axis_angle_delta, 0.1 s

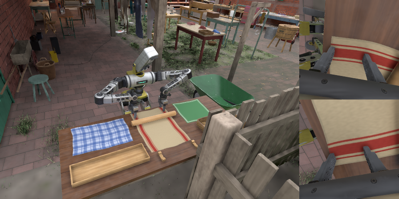R 288 -152 13, 0 0 -100, 100 -1 0, 62. L 292 147 13, 0 0 -100, 100 -2 0, 62. Base. Camera 1543 -625 1079, -75 37 -55, 42 91 5

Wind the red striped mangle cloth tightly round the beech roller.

right position: 0.8 -0.1 -0.4; rotation: -0.31 -0.50 0.80 0.1; gripper: 5.2
left position: 0.8 0.0 -0.3; rotation: -0.44 -0.19 0.88 0.2; gripper: 5.2
base: 0.0 0.0 0.0
